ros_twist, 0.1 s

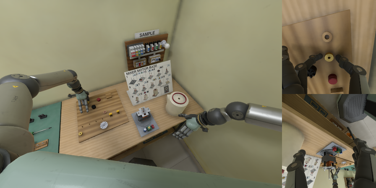R 400 -206 947, 11 46 -88, -97 25 1, 126, tips 0 -75 145, 23 74 147, 0 74 147, -23 74 146. L 563 533 848, 0 0 -100, 97 26 0, 34, tips 0 27 145, 23 -103 129, 0 -25 146, -23 -102 130. Base. Head 7 51. Camera 131 9 1570, 62 7 -78, 11 -99 0

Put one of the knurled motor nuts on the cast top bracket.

right_twist: {linear: {x: 0.000, y: 0.000, z: 0.000}, angular: {x: 0.00, y: 0.00, z: 0.00}}
right_gripper: {position: 0.126}
right_thumb: {thumb_x: 0.000, thumb_y: 0.000, thumb_z: 0.000}
right_index: {index_x: 0.000, index_y: 0.000, index_z: 0.000}
right_middle: {middle_x: 0.000, middle_y: 0.000, middle_z: 0.000}
right_ring: {ring_x: 0.000, ring_y: 0.000, ring_z: 0.000}
left_twist: {linear: {x: 0.000, y: 0.000, z: 0.000}, angular: {x: 0.00, y: 0.00, z: 0.00}}
left_gripper: {position: 0.026}
left_thumb: {thumb_x: 0.000, thumb_y: -0.020, thumb_z: 0.000}
left_index: {index_x: 0.000, index_y: 0.000, index_z: 0.000}
left_middle: {middle_x: 0.000, middle_y: 0.021, middle_z: 0.000}
left_ring: {ring_x: 0.000, ring_y: 0.000, ring_z: 0.000}
cmd_vel: {linear: {x: 0.000, y: 0.000}, angular: {z: 0.00}}
head: {pan: 0.00, tilt: 0.00}
